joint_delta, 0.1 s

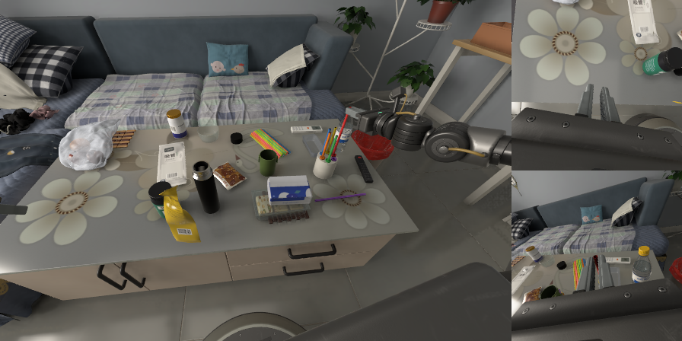R joints 100 83 -119 109 7 -21 -91, 625 -517 752, 98 7 -21, 7 -100 0, 8. L joints 111 70 -109 106 -60 -1 -74, 560 447 685, 47 -18 -87, -35 -94 0, 14. Torso joints 401. Base. Camera 127 -24 1099, 67 -21 -71, -30 -95 0

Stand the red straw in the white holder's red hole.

R492498497499512499496501 B500500500
